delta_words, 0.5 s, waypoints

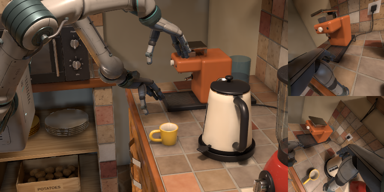R 57 378 1152, 0 100 0, 86 0 51, 93, tips 15 -10 122, 21 103 119, 4 105 123, -13 105 119, -28 101 98. L 22 618 1330, 41 90 -14, -53 11 -84, 93, tips 15 10 122, 21 -103 119, 4 -105 123, -13 -106 119, -28 -102 98. Camera 681, -1 40 92, 100 3 0

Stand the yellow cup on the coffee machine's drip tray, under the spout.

R right 0 L left 15 up 35 near 144 tipnear 17 ccw 9 tipright 19
